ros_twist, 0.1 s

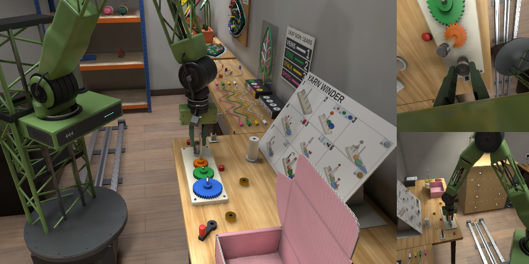R 683 45 53, 0 0 -100, -77 -64 0, 27. Base. Camera 1128 -697 580, -45 75 -48, 86 51 0

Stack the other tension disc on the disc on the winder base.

twist: {linear: {x: -0.002, y: -0.001, z: -0.032}, angular: {x: 0.00, y: 0.00, z: 0.00}}
gripper: {position: 0.018}
cmd_vel: {linear: {x: 0.000, y: 0.000}, angular: {z: 0.00}}
